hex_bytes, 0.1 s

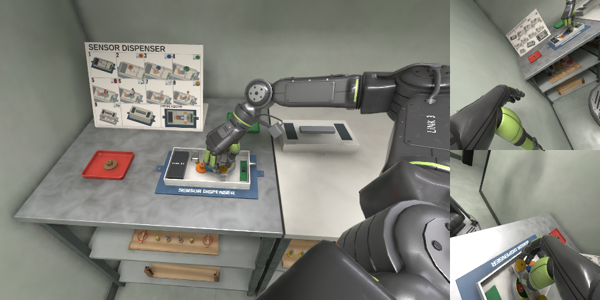R -5 468 401, -1 100 1, -91 0 -41, 18, tips 12 31 124, 25 65 125, 6 63 124, -10 41 57, -22 42 51. L -480 268 -124, 0 100 0, 7 0 -100, 96, tips 15 12 123, 21 -106 124, 4 -106 125, -13 -107 122, -28 -104 102. Base. Head -36 45. Camera 1343, 0 71 71, 100 0 0

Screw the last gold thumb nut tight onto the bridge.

7FF7F98018197FB9CAFA48008008008008008008008008008048167F68008008008068017FD800800800000800800800800800800800800800800800800800800800800800800800800
